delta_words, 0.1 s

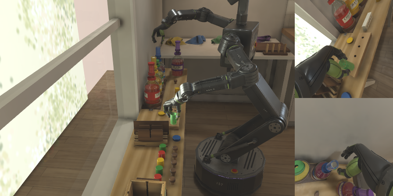R 62 502 1971, -5 100 2, -83 -5 56, 42, tips 15 18 125, 24 75 126, 6 75 125, -10 41 62, -21 39 57. L 116 751 1311, 0 100 1, 66 1 -75, 31, tips 15 -22 125, 24 -68 126, 6 -68 126, -10 -40 66, -21 -40 59. Base. Camera 825, -2 44 90, 100 4 0

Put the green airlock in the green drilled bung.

R right 10 away 53 tipnear 2 cw 2 tipleft 2 open 1t500500500i500500500m500500500r500500502l500500502 L right 1 up 1 away 1 tipaway 0 close 15t500493498i499503499m500503500r500500499l500500500 B500500500
